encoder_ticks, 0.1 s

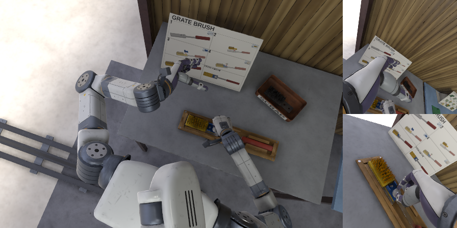R joints 16 36 -49 117 22 -63 23, 433 -80 54, 0 1 -100, 82 57 1, 3, tips 10 33 123, 16 59 125, 6 44 64, -9 41 58, -21 41 52. L joints 53 37 -38 144 34 -94 139, 477 63 451, 44 -83 -35, -80 -54 27, 96, tips 15 12 123, 21 -106 124, 4 -106 125, -13 -107 122, -28 -104 102. Torso joints 839. Base. Camera 104 0 1300, 23 10 -97, 44 -90 1
2235,2453,1487,3376,2302,1335,2311,3,10,33,123,16,59,125,6,44,64,-9,41,58,-21,41,52,2651,2465,1613,3685,2436,977,3625,96,15,12,123,21,-106,124,4,-106,125,-13,-107,122,-28,-104,102,839,0,0,2048

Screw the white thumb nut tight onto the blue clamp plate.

2209,2429,1501,3383,2225,1296,2382,0,16,41,121,17,50,121,6,44,64,-10,41,57,-21,41,51,2653,2462,1610,3683,2434,975,3625,96,15,12,123,21,-106,124,4,-106,125,-13,-107,122,-28,-104,102,839,0,0,2048
